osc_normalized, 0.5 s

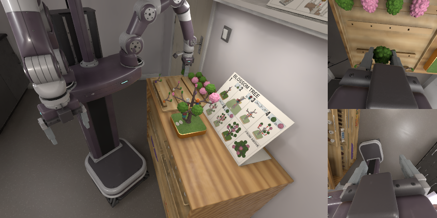R 323 -256 268, 0 0 -100, 0 -100 0, 94. L 156 558 145, -2 2 -100, 81 -58 -2, 49. Base. Camera 788 -317 701, -52 56 -65, 70 71 6

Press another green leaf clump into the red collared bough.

[0.001, -0.002, -0.001, 0.000, 0.000, 0.000, -1.00, 0.377, -0.508, 0.312, 0.000, 0.000, 0.000, 0.17, 0.000, 0.000, 0.000]
